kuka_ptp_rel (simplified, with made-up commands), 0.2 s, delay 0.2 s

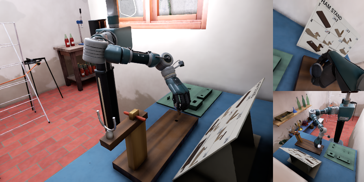R joints 98 53 -112 103 52 -68 88, 597 -242 104, 0 0 -100, 90 -44 0, 48, tips 15 13 125, 21 76 125, 4 76 125, -12 70 122, -28 72 109. Torso joints 648. Camera 814 -946 525, -50 76 -42, 85 52 -7

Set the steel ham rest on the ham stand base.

PTP_REL {A1 -0.31, A2 0.95, A3 0.00, A4 -0.13, A5 -0.27, A6 0.69, A7 -0.72}
GRIP(33.5)
